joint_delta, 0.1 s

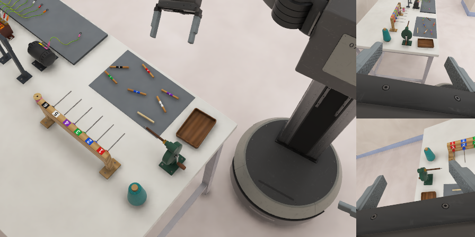R joints 101 129 -67 138 -51 20 -62, 310 -512 415, 85 25 -47, 13 -95 -28, 110. L joints 67 40 -36 118 -65 22 -108, 461 78 415, -5 -93 -37, -98 11 -16, 110. Torso joints 777. Camera 909 -140 1286, -39 -23 -89, -52 85 1

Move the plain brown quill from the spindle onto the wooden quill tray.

R491489492502497478529500 L500499499499500500499500
